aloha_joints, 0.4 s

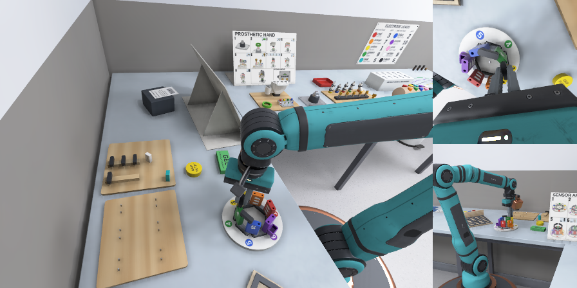R joints 30 -21 128 0 73 101, 377 -183 867, 0 0 -100, 76 -65 0, 11. Camera 639 74 1353, -40 -65 -65, -89 44 10
[0.526, -0.370, 2.242, 0.001, 1.268, 1.755, 0.10]

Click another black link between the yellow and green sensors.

[0.527, -0.368, 2.254, 0.000, 1.255, 1.755, 0.00]
